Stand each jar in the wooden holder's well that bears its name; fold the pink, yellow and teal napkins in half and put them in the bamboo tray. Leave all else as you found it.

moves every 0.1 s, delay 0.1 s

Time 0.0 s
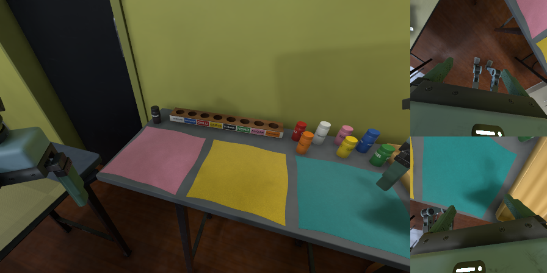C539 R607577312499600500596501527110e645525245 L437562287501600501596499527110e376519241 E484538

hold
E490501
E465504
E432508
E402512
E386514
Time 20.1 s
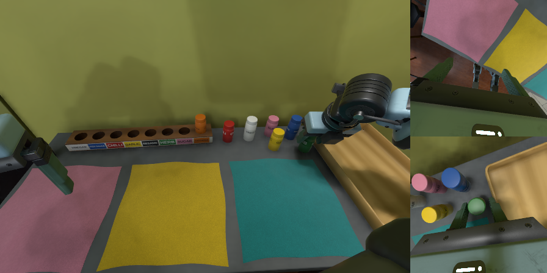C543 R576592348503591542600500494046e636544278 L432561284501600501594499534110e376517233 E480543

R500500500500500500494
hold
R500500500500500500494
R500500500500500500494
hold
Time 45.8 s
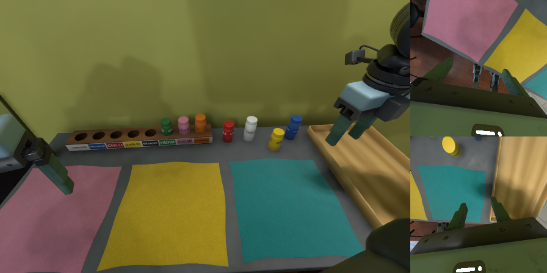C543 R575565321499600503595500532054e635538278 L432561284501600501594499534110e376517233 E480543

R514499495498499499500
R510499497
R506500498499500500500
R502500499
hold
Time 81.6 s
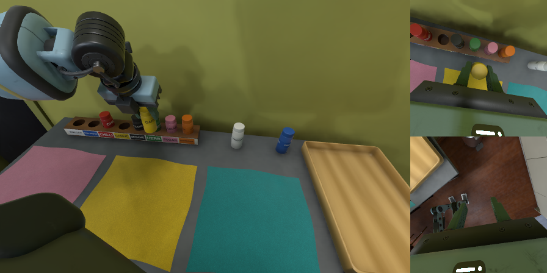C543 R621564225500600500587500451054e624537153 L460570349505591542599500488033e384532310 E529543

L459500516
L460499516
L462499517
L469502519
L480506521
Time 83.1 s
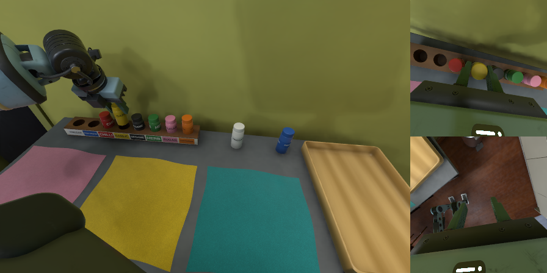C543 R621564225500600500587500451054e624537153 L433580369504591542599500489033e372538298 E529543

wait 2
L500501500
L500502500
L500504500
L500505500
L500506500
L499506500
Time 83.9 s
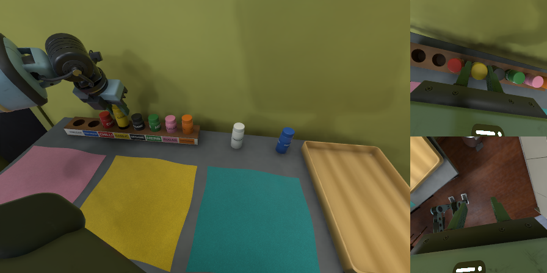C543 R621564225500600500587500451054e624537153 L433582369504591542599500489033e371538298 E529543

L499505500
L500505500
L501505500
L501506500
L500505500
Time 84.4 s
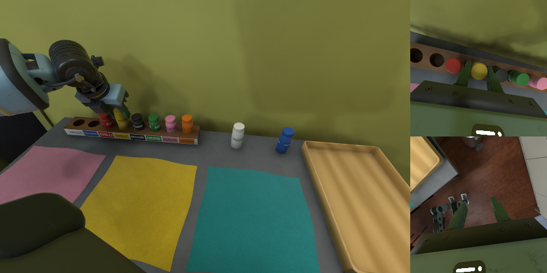C543 R621564225500600500587500451054e624537153 L433585369504591542599500489033e371538298 E529543

L500505500
L500505500
L500506500
L500505500
L500505500
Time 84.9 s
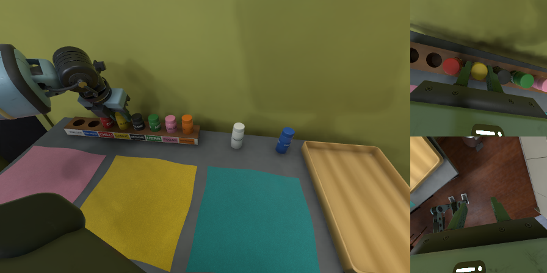C543 R621564225500600500587500451054e624537153 L433588369504591542599500489033e371539298 E529543

L500505500
L500504500
L500503500
hold
L500500500
hold
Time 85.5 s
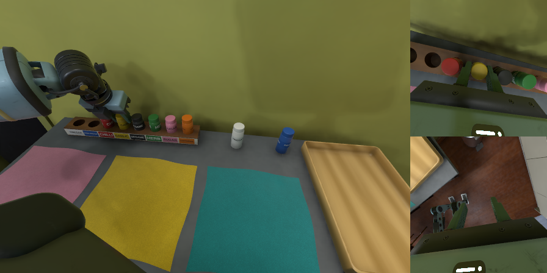C543 R621564225500600500587500451054e624537153 L433589369504591542599500489033e371539298 E529543

hold
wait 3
L500500500500500500510
L500500500500500500504
hold
hold
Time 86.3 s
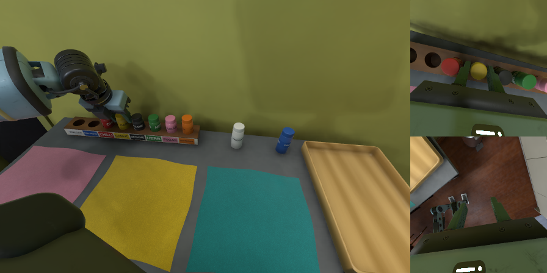C543 R621564225500600500587500451054e624537153 L433589369504591542599500489037e371539298 E529543

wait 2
L500495498
L499488495
L499481492
L499476490500500500503
L500473486
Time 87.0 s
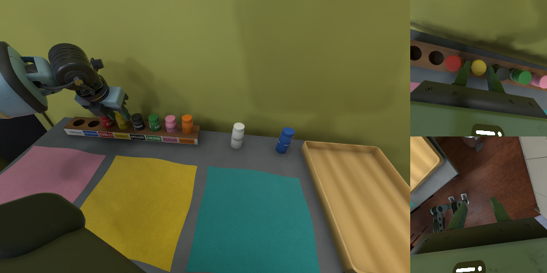C543 R621564225500600500587500451054e624537153 L433584367504591542599500489037e370539297 E529543

L505472484500501500503
L518479486500502500500
L532489488500503500500
L541496489500504500500
L543499490500504500503
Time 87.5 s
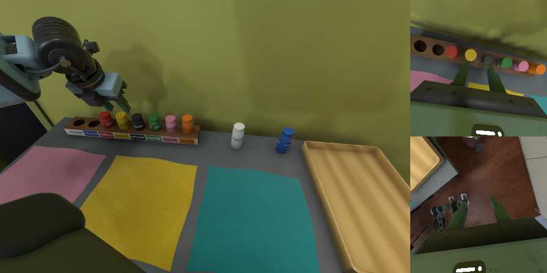C543 R621564225500600500587500451054e624537153 L440573360506590542599500486041e372537299 E529543

L544499491500504500500e525495526
L545499491500504500500e528494526
L545499490500504500500e530494525
L544500490500504500504e531496523
L545499490500504500500e534495523
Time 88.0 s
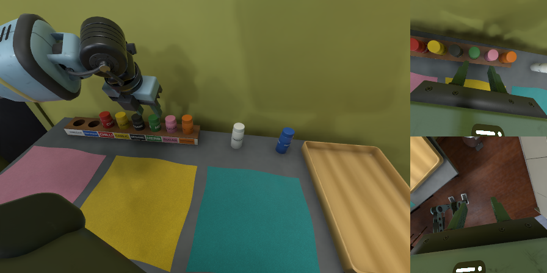C543 R621565225500600500587500451054e624537153 L464572354509591542598500479044e386535312 E529543

L544499490500504500500
L544499490500505500500
L544499490500505499503
L545500490500504499500
L544499490500504500500
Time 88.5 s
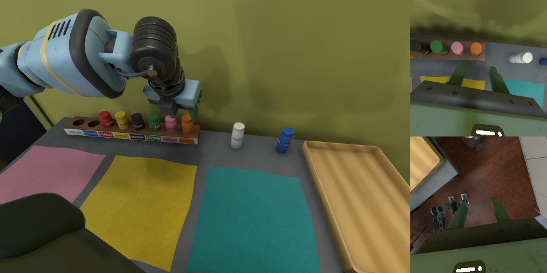C543 R621564225500600500587500451054e624537153 L488572349512591541596500471051e406532323 E529543

L545499490500504500500
L544499490500504500503e542493508
L544499490500504500500
L544498490500505499500
L545500490500505499500
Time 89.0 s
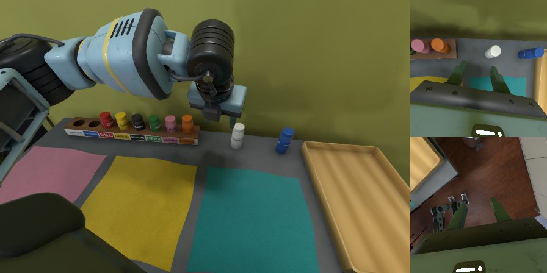C543 R621565225500600500587500451054e624537153 L512572344515591540594500465054e428531328 E529543

L545499491500504500503
L544500491500504500500
L543501492500504499500
L539504496
L536507500500502500500
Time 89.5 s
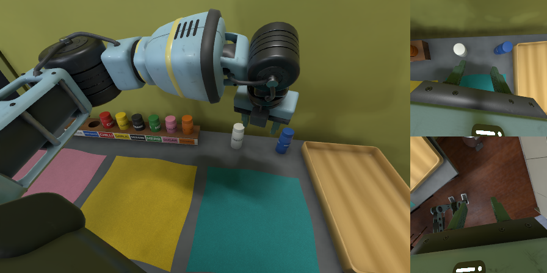C543 R621565225500600500587500451054e624537153 L536572339518591538590500457057e450530327 E529543

L531509503
L527510505
L522510506
L518509505
L514506504
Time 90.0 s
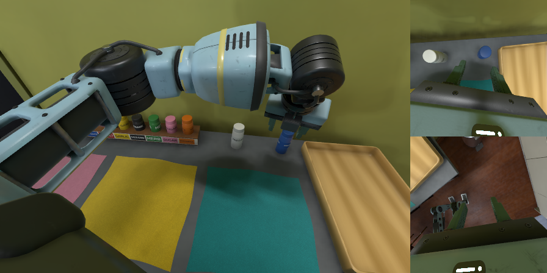C543 R621565225500600500587500451054e624537153 L552576340518591538590500456057e465532324 E529543

L510504502
L505502502
hold
hold
hold
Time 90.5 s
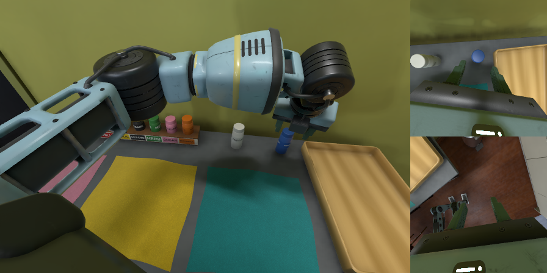C543 R621565225500600500587500451054e624537153 L557579342519591538590500456057e470534322 E529543

hold
L501504503
L502509506500500499495
L503514510
L503515512501500500497
L504516511
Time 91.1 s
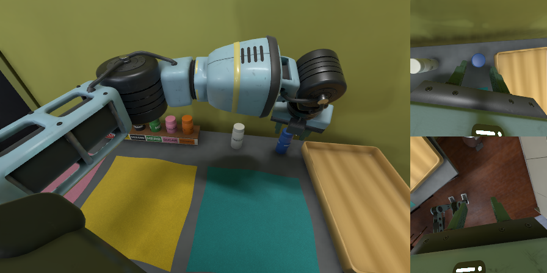C543 R621565225500600500587500451054e624537153 L557583345519590538590499456049e470536322 E529543

L504515509
L503513508
L502510506
hold
L501502500500500500497
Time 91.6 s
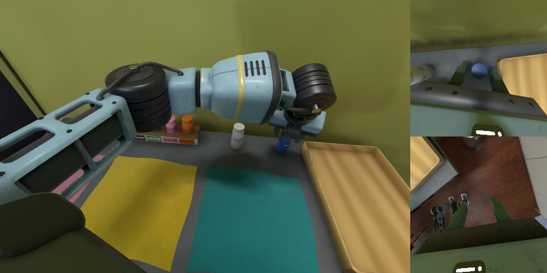C543 R621565225500600500587500451054e624537153 L559590349519590539590500456049e472539321 E529543

hold
L500500500
hold
hold
L500500500500500500494
hold
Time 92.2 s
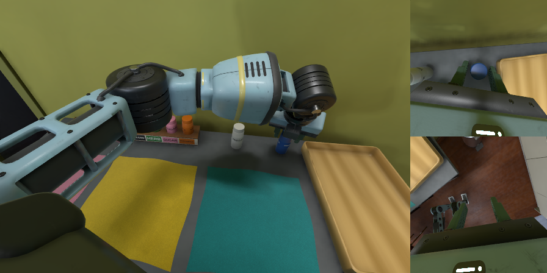C543 R621565225500600500587500451054e624537153 L559590349519590539590500456040e472540321 E529543

L500500500500500500494
hold
L500500500500500500494
hold
L500500500500500500494
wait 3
L498494498
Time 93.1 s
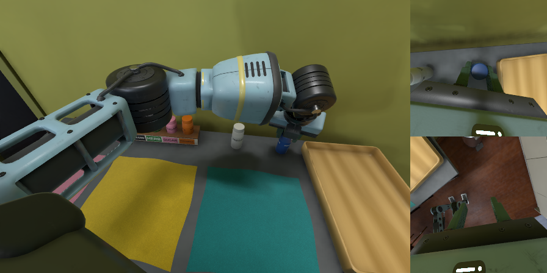C543 R621565225500600500587500451054e624537153 L559590349519590539590500456033e472540321 E529543

L496488495
L494482493
L490479491500499500500
L484476489500498500500
L478477487500498500500
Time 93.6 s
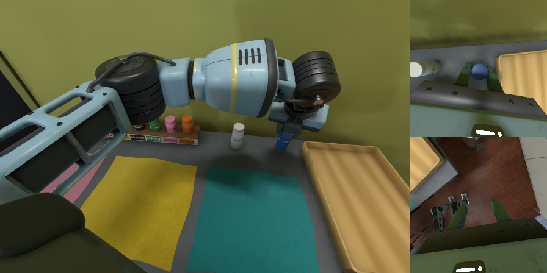C543 R621565225500600500587500451054e624537153 L555582346519590539590500456033e469536322 E529543

L471479485500497500500
L466482485499496501500
L462486486499496501500
L459490489500496500500
L457493493500496500500
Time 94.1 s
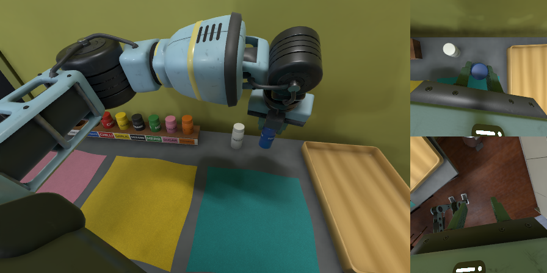C543 R621565225500600500587500451054e624537153 L538572338517590539592500462033e456530326 E529543

L456494497500496500500
L455496502500496501500
L455498505499496501500
L455500507499496500500
L455500507500496500500
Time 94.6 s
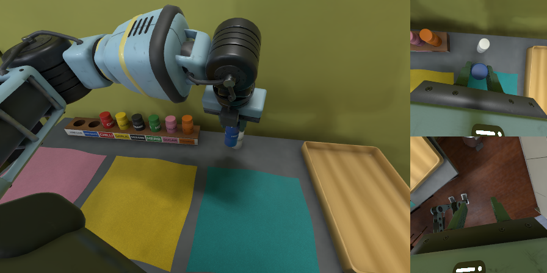C543 R621565225500600500587500451054e624537153 L515570338514590540595499469033e434530328 E529543

L454500507500497500500e456500493
L455499507500497501500
L455499507500497501500
L456499507500496500500
L455500508500496500500
